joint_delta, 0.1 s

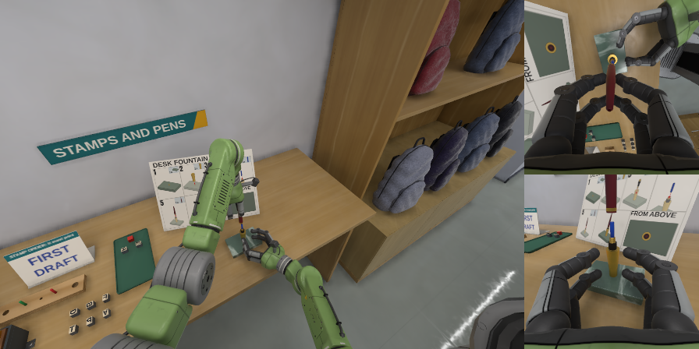R joints 0 -18 35 56 115 -48 -8, 584 -36 73, 76 64 -9, 65 -76 0, 32, tips 18 -24 147, 18 24 147, -18 24 147, -18 -24 147. L joints -19 38 28 48 118 151 145, 615 9 202, 0 0 -100, -99 -14 0, 8, tips 18 11 146, 18 -14 146, -18 -6 146, -18 4 146. Torso joints 797. Base. Camera 118 -13 802, 75 -11 -66, -15 -99 0

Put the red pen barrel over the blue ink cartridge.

R498504499498500502499501t500500499i500501500m500500500r500500500 L499500497502502497503492t500489495i500518492m500517491r500482491 B500500500
